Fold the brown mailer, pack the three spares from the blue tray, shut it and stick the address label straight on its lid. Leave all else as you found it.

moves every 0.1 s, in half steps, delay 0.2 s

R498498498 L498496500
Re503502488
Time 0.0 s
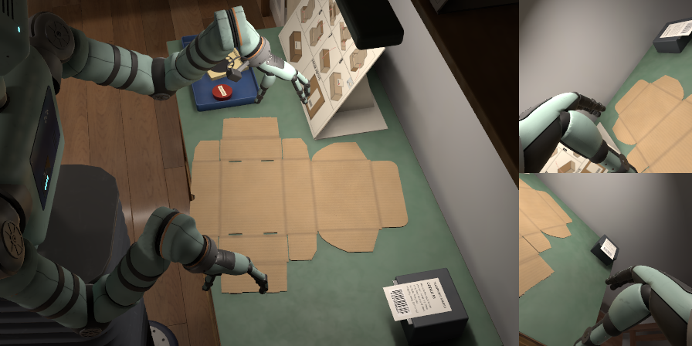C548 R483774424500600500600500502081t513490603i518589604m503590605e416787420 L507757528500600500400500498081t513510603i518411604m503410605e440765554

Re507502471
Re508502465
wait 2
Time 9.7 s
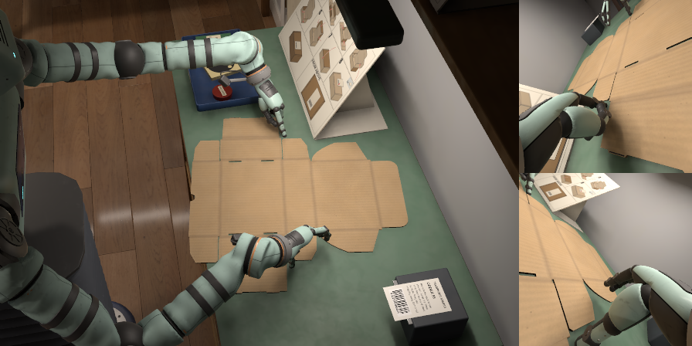C548 R520815472530593522575463554080t513493604i518585606m503585605e432795406 L503820574504600495428506570000t527435579i524409604m505466554e416773581

hold
Li500498497
R500498500 Li500500499
Rt499502501 Li500501501
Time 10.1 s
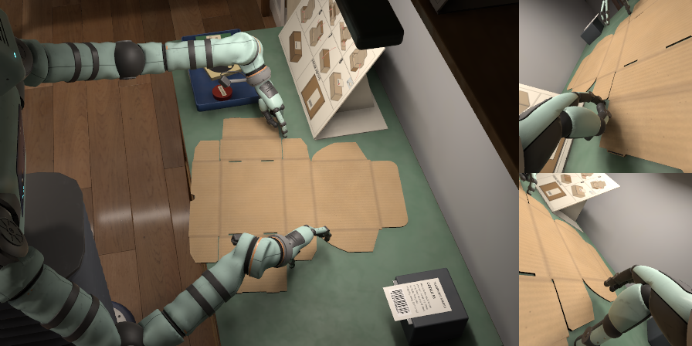C548 R520815472530593522575463554080t513492604i518585606m503585605e432795406 L503821574504600496428506570000t527435579i525407599m505466554e416773581

hold
R494498499 L490498497
R488498499 L478498496i500501501
R482500496 L466498495i500502502
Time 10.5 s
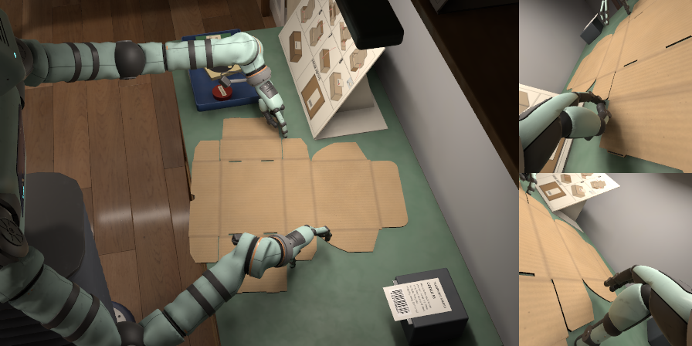C548 R521815472530593522575463554079t513493604i518585606m503585605e432795406 L503821574504600496428505570000t527435579i524407600m505466554e416773581

R479500494500498500500 L461498490500502500500
R477500490500496500500 L455500485500504500500
R475500485500494500500t502497499 L452500481500506500500i500503502
R472500483500492500500t502496499 L446500476i501503501
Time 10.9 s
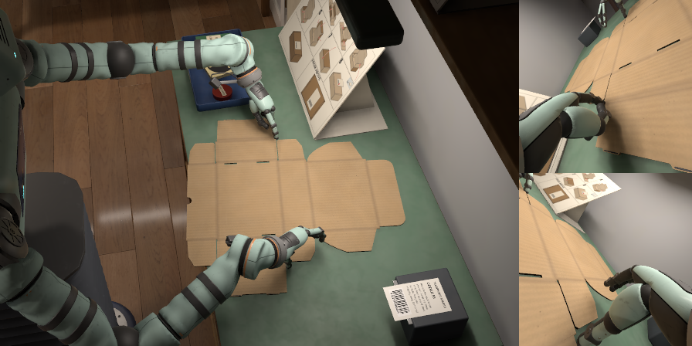C548 R517815471530593522575463555076t511497605i518585606m503585605e430797404 L497821573504600496429506570000t527435579i524406601m505466554e409777586

R470500479500490500500 L442500476500506502500i501503501
R468500479502490500500t501494499 L442500476500506502500i501504501
R468500479500490500500 L444500476500506502500
R468500479500490500500t501494498 L446500476500506502500i501504502
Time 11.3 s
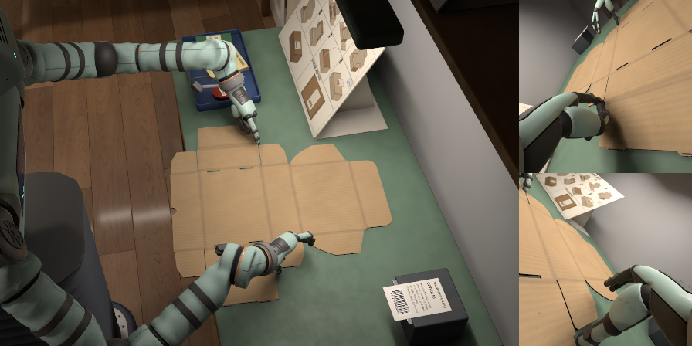C548 R511815467528593524571463560076t513497605i518585606m503585605e427797398 L485821568504600496431506573000t527435579i524406601m505466554e398781592

R470500481500490500500 L448500477500506502500
R474500483500492500500 L454500481i501504502
R477500486502494500500t500495499 L463502484500504502500i501503501
R484488494500494500500 L481490490
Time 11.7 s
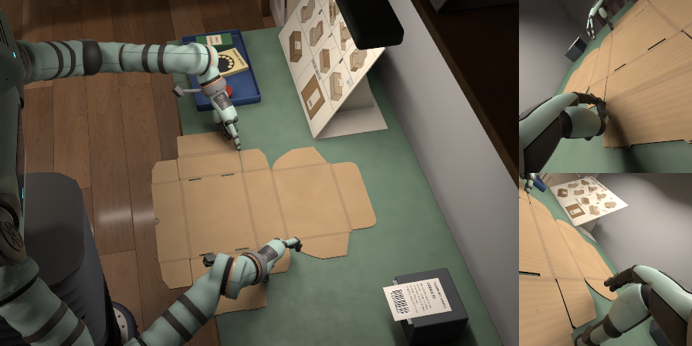C548 R505815463526593526567463565078t513494604i518585606m503585605e424796391 L474821564504600496434506575000t527435579i524407602m505466554e388783596

R491468505498496502500 L500470498496504500500
R480458522496496504500t500501500 L515462508490510495500
R454468540491494507500t499503501 L523472512485516490500i500498500
R432478553487492511500 L523484512479518488500
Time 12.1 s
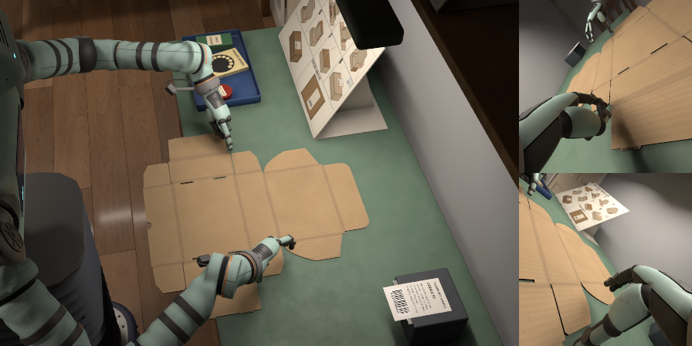C548 R502811464524593526565464567081t513490603i518585606m503585605e423794388 L472817562505600493436508577000t527435579i525410603m505466554e385783598

R420484558485492513500e515504530 L525490513475520485500
R418488558485492513500 L527492513474520483500
R420492560487490513500t500501500 L527492511474520483500
R423502563487490513500 L527494511475522485500
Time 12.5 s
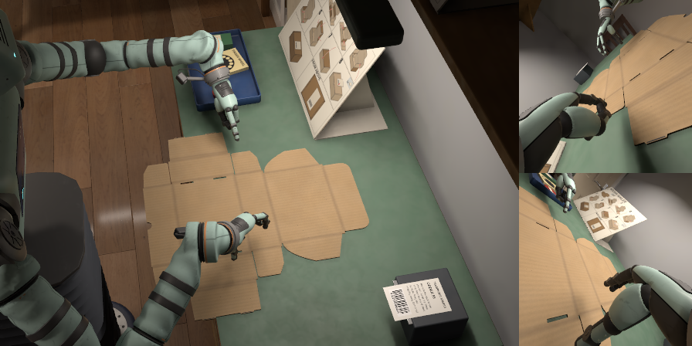C548 R486807475516597517563477574080t513493604i518585606m503585605e427794391 L478814565512596475450527582000t527435579i525408602m505466554e390783595

R429518563485490513500 L529494509477522486500
R433528566485490513500 L522494504483516488500
R435534568485492513500 L508494501493506493500
R448526553489494511500 L500494500498500498500
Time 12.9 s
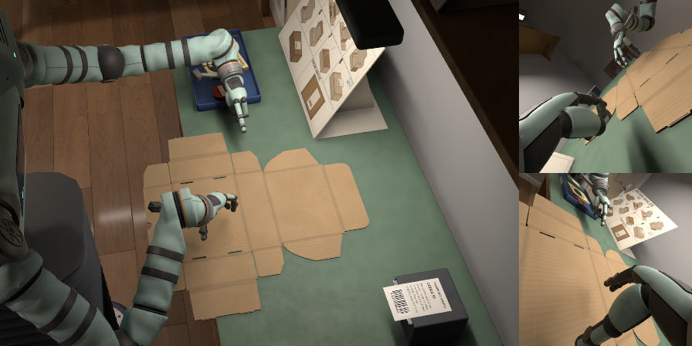C548 R470810489506600507559491580079t513494604i518585606m503585605e431795401 L485813567517588455468548582000t527435579i525408602m505466554e401782588

R474510523495496506500
hold
hold
hold
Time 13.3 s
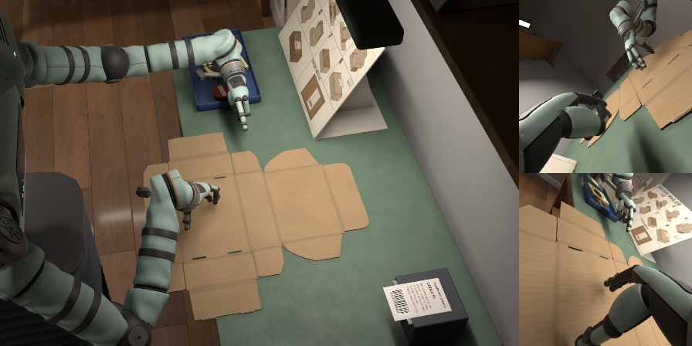C548 R461815498500600500556500583079t513493604i518585606m503585605e433797411 L485812567518586453469550581000t527435579i525408602m505466554e404781587

hold
R502508502 L494504497
R504516504500502498500 L492510497500502500500
R502514504503502490500 L494506497
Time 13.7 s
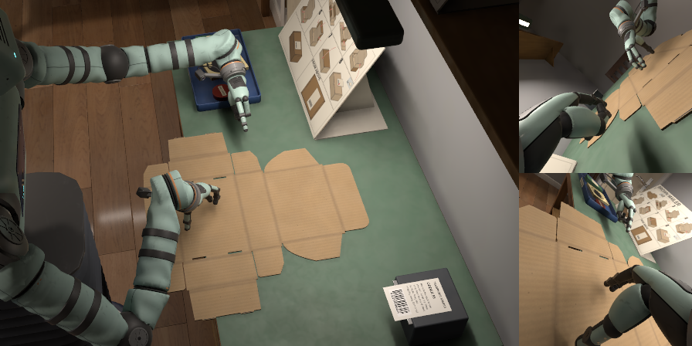C548 R462815498500600500556500583079t513493604i518585606m503585605e433797411 L486813567518587453469550581000t527435579i525408602m505466554e404781587

R498508502504500482500 L496500498
R492502497505500472500
R490496497508500465500
R490498495508500463500
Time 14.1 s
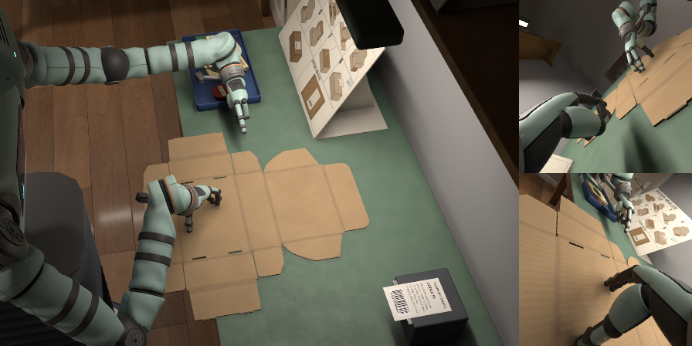C548 R462818499509600502557493582079t513493604i518585606m503585605e430799411 L485815567517586453470550581000t527435579i525408602m505466554e404782586

R490498495508500463500 L501496492
R490500497508500461500 L508500463500508500500
R490500497508500463500 L517502433500516500500
R494500495504500476500 L522502420502518500500i500499499
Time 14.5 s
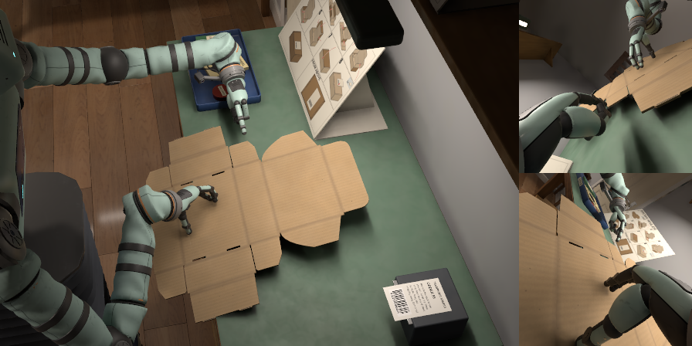C548 R461817499536593507552474581080t513493604i518585606m503585605e423803408 L485815565517586453471550581000t527435579i525408602m505466554e404782586

Rt501502501 L522502418502518500500
L522502420500518500500
R502504498502500502500 L520502426500516500500i499500500
R506506497499500514500 L511500453502510500500i499501500
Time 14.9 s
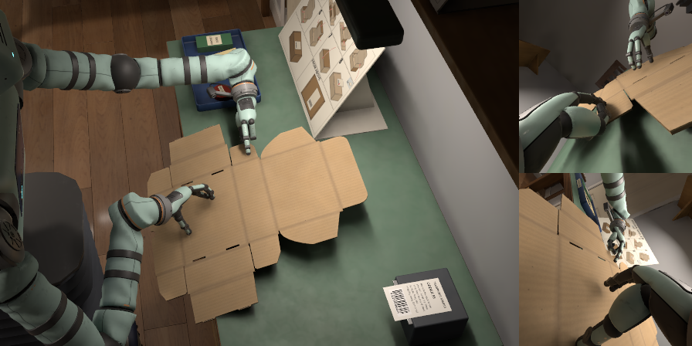C548 R460816499549587508548465581079t512493604i518585606m503585605e419805406 L489816548510586451482550585000t527435579i525407602m505466554e412781578

R510508497497500526500t502502500
R512508499497500532500t502501500 Lt500500501
R510508501495498532500t502501500
R510508501495498532500 L498496498
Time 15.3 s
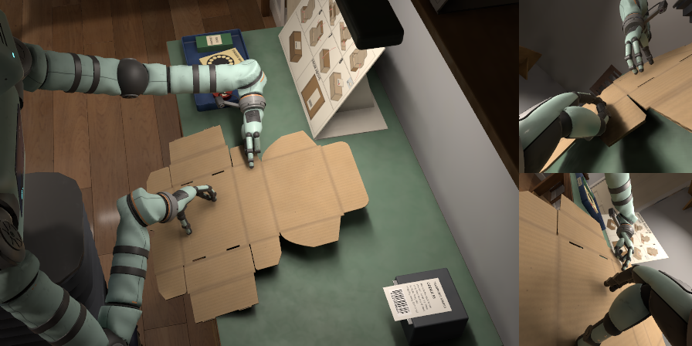C548 R461817499536593506553474581079t512494604i518585606m503585605e421805407 L492816540507587451488550586000t527434579i524407601m505466554e418779571

R508508499495500534500 L496496498
R508508499495500534500 L486496495
R506510499495500530500 L475494491
R500508500489500505500t502503501 L467492491
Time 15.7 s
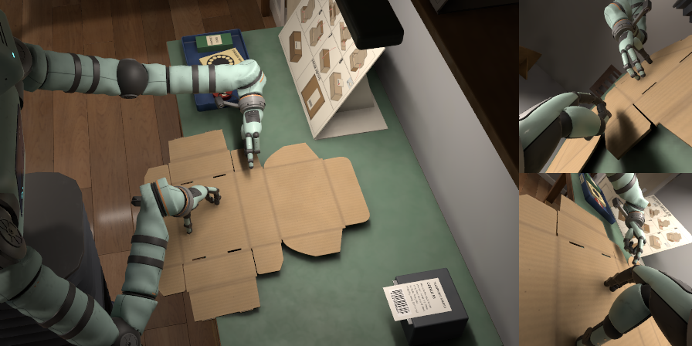C548 R462818499511599502557492582080t512493604i518585606m503586605e427801411 L491816540507587451488550586000t527435580i524408601m505466554e418779571

R496506500482500480500 L467488491498500500500
R494508501479500472500i500501499m500499501 L467488493
R494508501477502470500t501502500 L466492495
R494508501477502470500t501503500m500499501 L467496493
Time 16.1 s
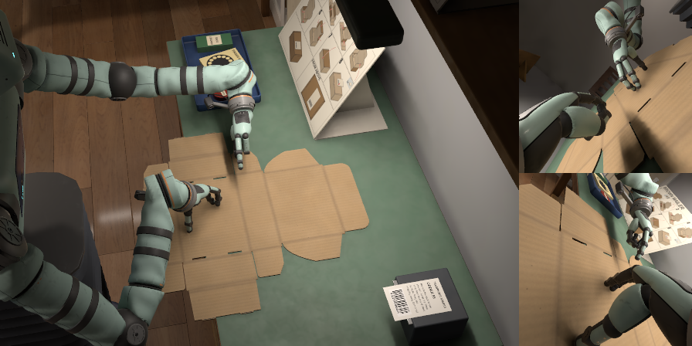C548 R462818499513599492557499582080t514493604i518585606m504586605e430799415 L484815538507587451487550586000t527435580i524408601m505466554e410785576

R496508500479500472500i501500499 L469500493
R498508498486500482500t502504501i501500499 L469506493
Ri501500499 L473510493
Ri502500498m500500499 L484506494
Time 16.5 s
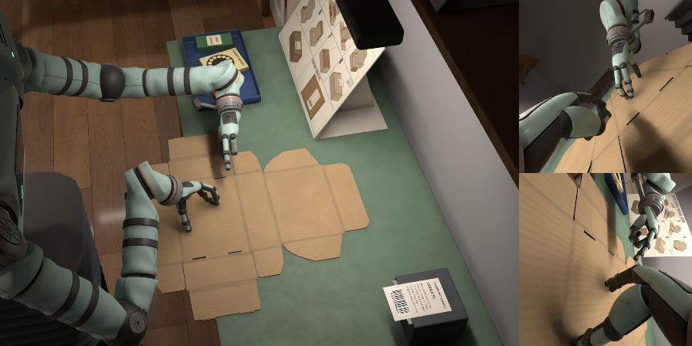C548 R462818500534591478557499582079t513493604i517585605m504585606e430800420 L477815537507587451487550586000t527435580i524408601m505466554e403790579

Ri502502498 L494500497
Ri502502498
Ri502501499m500501500
hold
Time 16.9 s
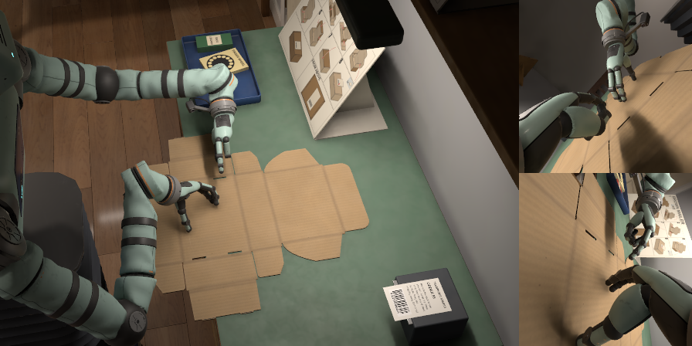C548 R462818500535591477557499582079t513494604i517587604m504585605e429800420 L474816537507587450487550586000t527435580i524408601m505466554e399792580

Ri503500500
Ri503499501
Ri503498502 L504496500
Rt501504500 L529490507506498501500
Ri503498502 L557488518512498501500
Ri503497501 L559502530512498501500
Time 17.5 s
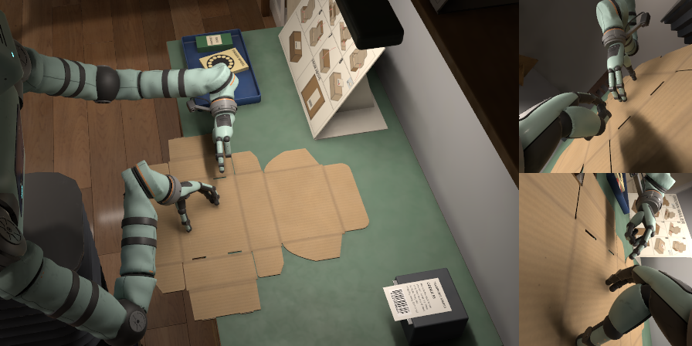C548 R462818500535591477557499582079t513494604i517587604m504585605e429800420 L475816537507587451487550586000t527435580i524408601m505466554e399792580

Ri503497501 L546514539512498501500
L523514553514496501500
R502508498i502496502 L502508564514496501500
L482498557512498501500
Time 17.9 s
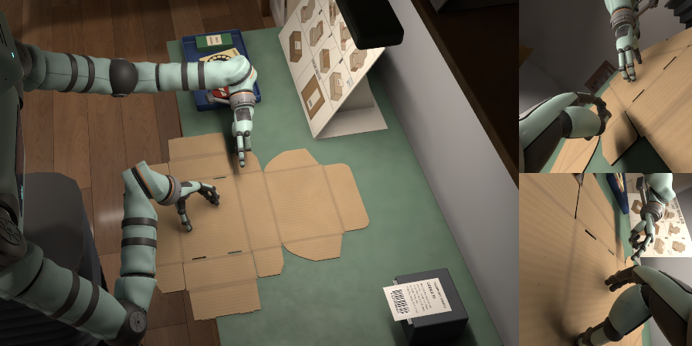C548 R462818500535591477557499582078t513496604i518587605m504585605e429800420 L486817545506591459486542590000t527435580i524408601m505466554e411783577

L470492539510498501500
Ri502496501 L463482510
L459472486
Rt502501500i503496501 L463470466
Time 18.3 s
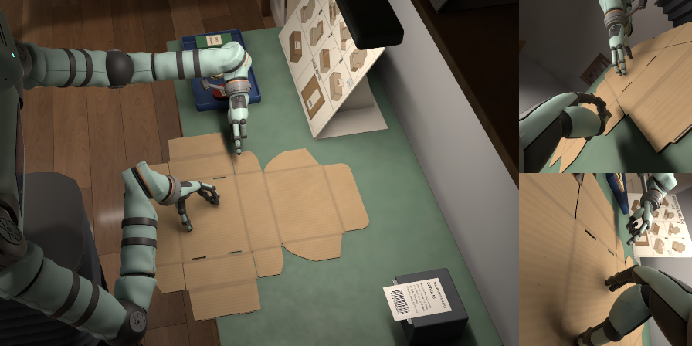C548 R462818500535591477557499582077t512496604i517586605m504585605e429800420 L482817556507594466483534592000t527435580i524408601m505466554e408782582

Ri503495501 L472474455
Rt503501500 L485482446
Rt503501501 L496490443
L503494450
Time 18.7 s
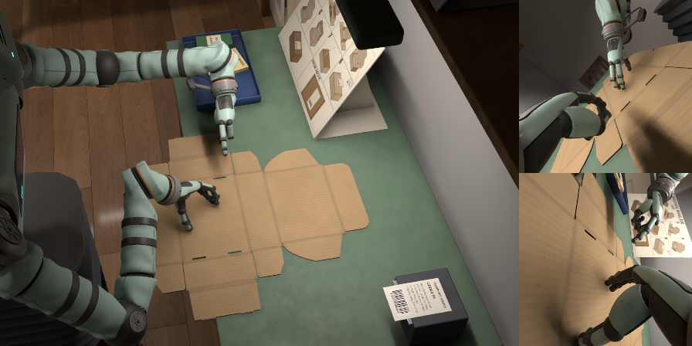C548 R462818500535591477557499582077t512496604i518586605m504585605e429800420 L475812548507594467483534593000t527435580i524408601m505466554e400785587

Ri502494502 L508498461
L506500477
hold
L500498498
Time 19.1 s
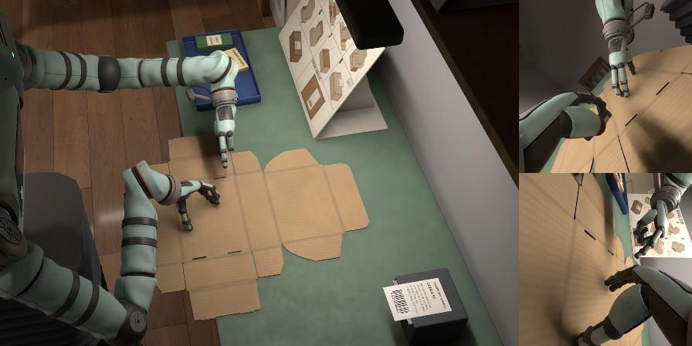C548 R462818500535591477557498582077t513496604i518586605m504585605e430800420 L476811538506594467483534593000t527435580i524408601m505466554e401787584

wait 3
L500498500
Rt503501500 L502500500
hold
L500498498
Rt504502500
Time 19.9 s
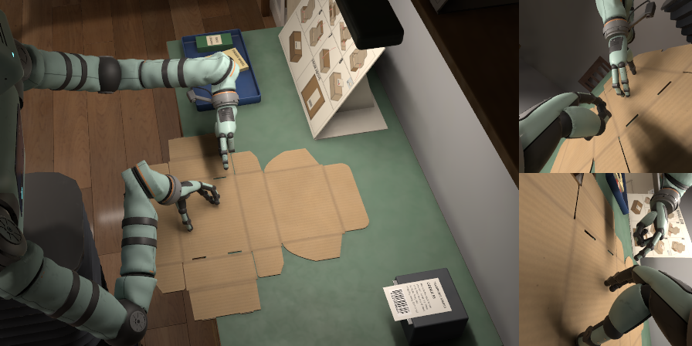C548 R462818500535591477557499582077t513496604i518586605m504585605e430800420 L476812538506594466483534592000t527435580i524408601m505466554e401787584

Ri502494501
L491484509496496500500
L477460530490490497500
L460452536486486497500
Ri502493502 L441464524484484496500
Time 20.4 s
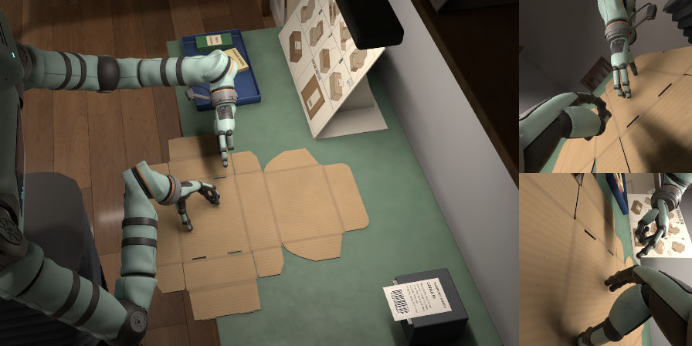C548 R462818500535591477557498582077t513496604i518586605m504585605e430800420 L475809540508593464481536591000t527435580i524408601m505466554e400787585

R500502496t504499500i502495502m500502500 L423484504484484494500
R500488496 L407502487484486494500
R505480494499492506500t503501501i502493502m500499500 L398514476484486496500
R509478489501478512500t498499501i500497500 L396518473484486496500
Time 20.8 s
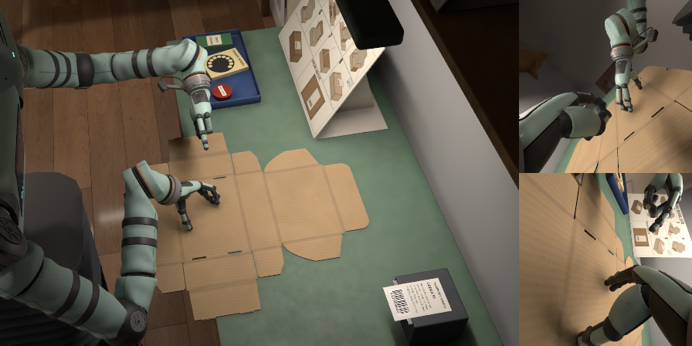C548 R462818500535591477557499582077t515496604i519585606m504586605e430800420 L461803543516588456472547584000t527435580i524408601m505466554e384791592

R512482483502470518500t497501501i498500499m500496500 L403526464484484494500
R514484483504468521500t497504500i498505498m500499500 L414540451483480492500
R514486481506468519500t498514501i499499501m500497501 L425552442483478490500e383554402
R512490479506468519500t499502499i500498499m500496500 L432558439483478488500
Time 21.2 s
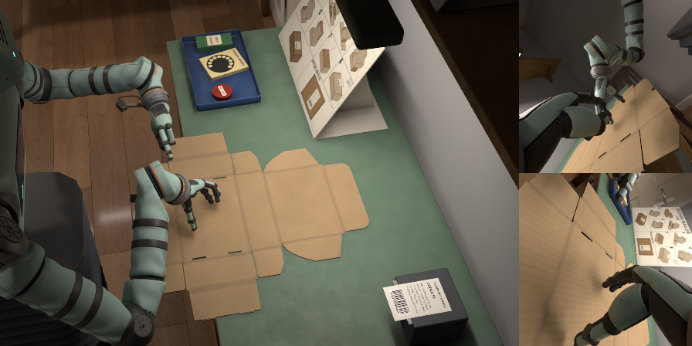C548 R464814498529594483542503591074t514496605i519580606m504584605e434796416 L440809537526582449465557574000t527435580i524408601m505466554e356800589

R510498479506468521500t499501499m500495500 L434560437483478488500
R508504477504468521500m500496500 L438560435485476488500
R506506477504468519500t500502500i500497500m500495500 L456564437485476490500
R506506477504468519500t500504500m500499500 L480572436483478490500e464500402
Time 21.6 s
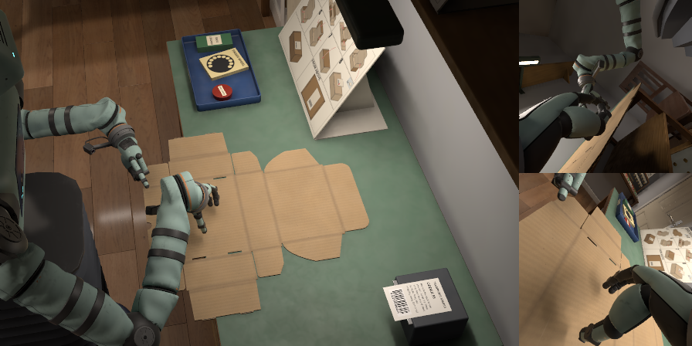C548 R466814494517598493517504598065t513502605i518579605m504580605e438790408 L426822523543572445458570558000t527435580i524408601m505466554e330809564

R506508479504470519500t501514500i499490501m500496500 L507564446487482491500e499504454
R506510481504472517500t500501500i500498500m500498500 L536540465494490495500e528514501
R503514486503480512500t500504500i500498500m500497500 L538504482500496500500e533512533
R501522494501490506500t500496500m500497500 L519468492504498502500e513500550
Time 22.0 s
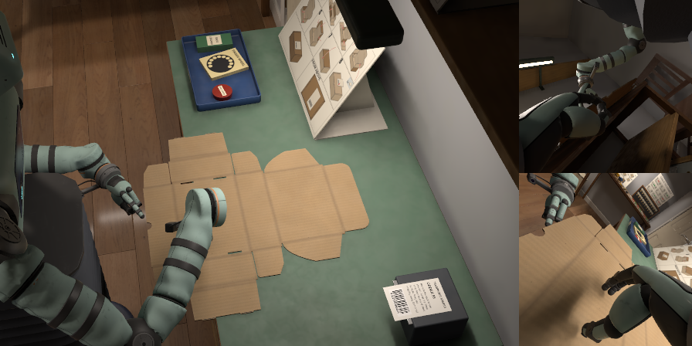C548 R467816489504600499493501600052t513510605i518572606m504576605e439787403 L424836511556562445456578543000t527435580i524408601m505466554e320809543

R498518498500496502500 L506444499507500507500e505494553
R496512498 L506436501511500511500i500500501e511494555
L516438504513500513500i500499500e523500551
Rt501498500 L525440507515500516500i500496499e539506536
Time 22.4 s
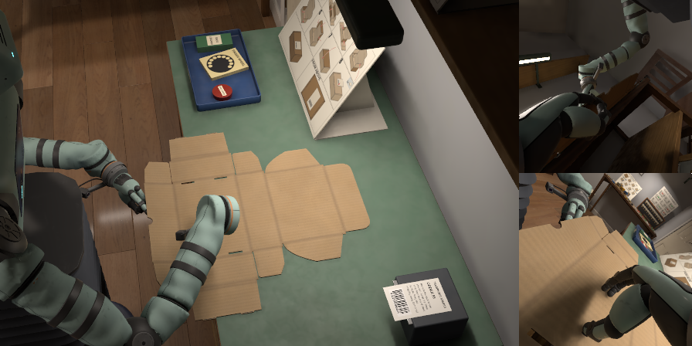C548 R468818488500600500486500599052t512508605i518572606m503573605e439787403 L429829509554567448452575546000t527435580i524411603m505466554e324810552

Rt501497500i500500499 L533448509515500516500i500494498e552514521
Rm500499500 L543456510514500518500e567518513
L549466511516500518500i500494497e583518514
L557478514518498520500i499493497e593514517
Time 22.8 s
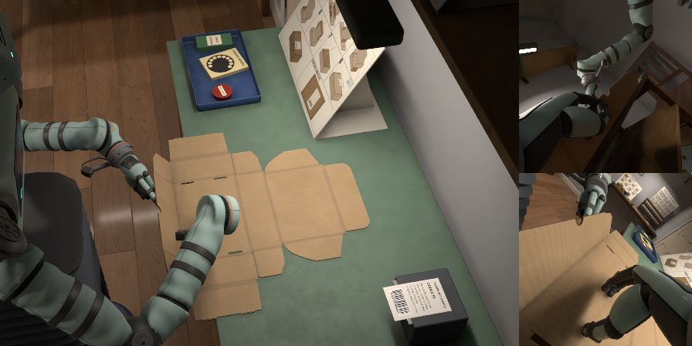C548 R468818488500600500486500599052t512507605i518572605m503573605e439787403 L434818511546578456445563554000t527435580i525411604m505466554e332811560

L559490514518498522500i498494498
L557504512522498524500i498493497
Rt503498500m501501501 L541508508518498520500i497493497
L520504504509498511500
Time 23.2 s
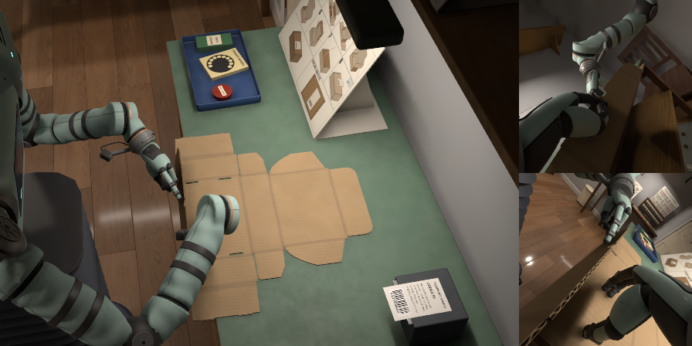C548 R468818488500600500486500599053t511506604i518572605m503571605e439787403 L446815515533589468436546562000t527435580i526409602m505466554e352814565

Rt504498500 Li496496499
Li496497499
Rm501502501 Li496498499
Rt504499500 Li496500500
Li496502501
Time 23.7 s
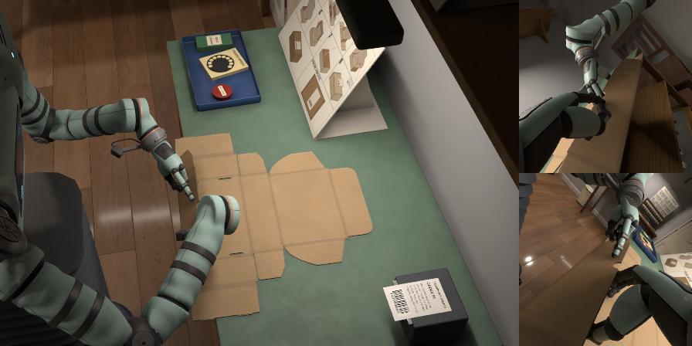C548 R468818488500600500486500599053t511506604i518572605m503572605e439787403 L450816516527593474433538564000t527435580i525403600m505466554e362813567

Rt505499501m501502502 Li496503502
L487494507502506500500i496503502
Rt505498501 L464480518502516502500
L447480529502522502500i498503501e478476554
Rt505498500m500502501 L444490537502524502500e466472555
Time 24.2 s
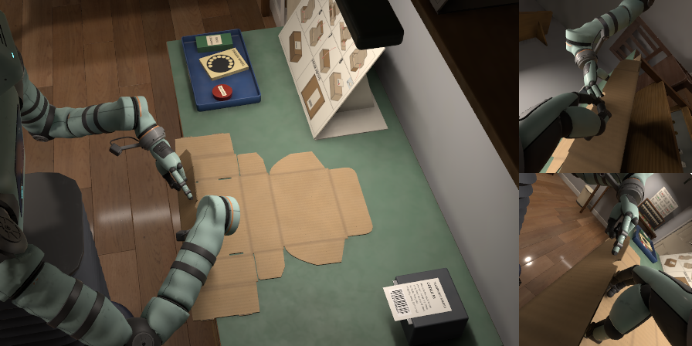C548 R468818488500600501485499599053t512507605i518572605m504572605e439787403 L448814517527593473436538567000t527435580i523404601m505466554e361812569

L447500545502526504500i499502501e464466557
Rm500503501 L450502553502528504500i500503501e464460555
Rt504499500 L457498564500526502500i502502501e468456557
L466490575500526502500i503501500e478450558
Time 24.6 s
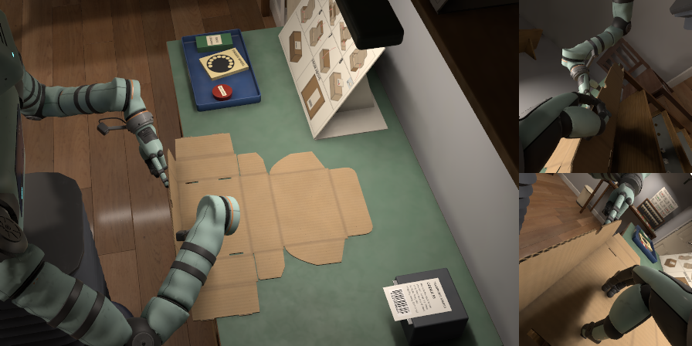C548 R468818488500600501485499599054t513506605i518572605m504572605e439787403 L436812526520593471449536578000t527435580i521407602m505466554e355806581

L477480584502526502500e494446558
Rm500503501 L489468585502526502500i501499499e509444555
Rm500504501 L496470564500522502500
Rt502500501 L499484530
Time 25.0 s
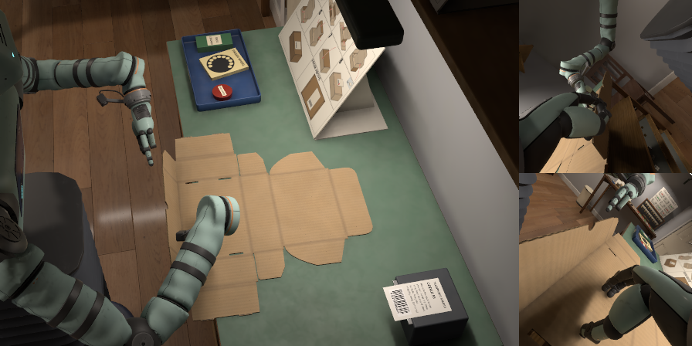C548 R468818488500600501486499599054t514505604i518572605m503572605e439787403 L430809542514594468464534587000t527435580i524409602m505466554e350795593

hold
Rt501501500
Rm501505501
R496504498t501498500i500502501m501507501 L513486507
R496492498m501508501 L538464524496500500500
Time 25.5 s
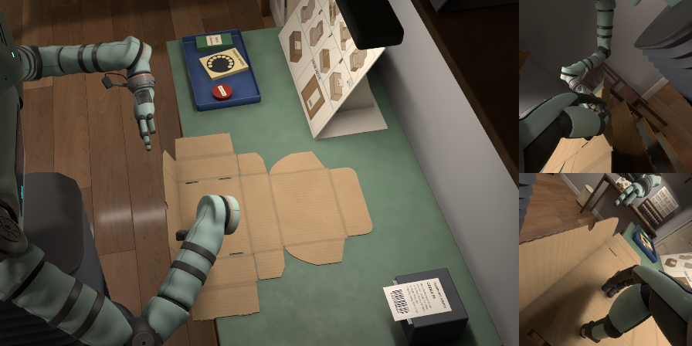C548 R468818488500600500486500599054t514506605i518572605m503572605e439787403 L429807549511594467470535589000t527435580i524408602m505466554e351790599

R496484504500508500500t500496500i500504500m501509500 L559460534494500497500
R493486511500522500500t499498500m500503500 L571474533494500497500
R488492515500532500500t498497500i500504500m499500500 L579490530494500497500
R488496515500536500500m499498500 L584498529494500497500
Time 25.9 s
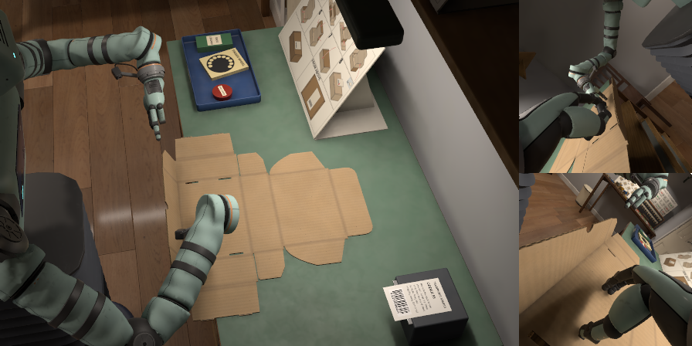C548 R468817488500600501488499599061t515503605i518575606m504579606e439787403 L437801553511593465471537588000t527435580i524408602m505466554e359786601

R490496515500538500500t499497499i500503500m500500499 L586500529494500495500
R488496515500536500500t500498500 L586504529494500495500
R488496515500536500500t500496500i500503500m500503500 L584514523494500497500
R490496515500536500500 L583526516494498497500
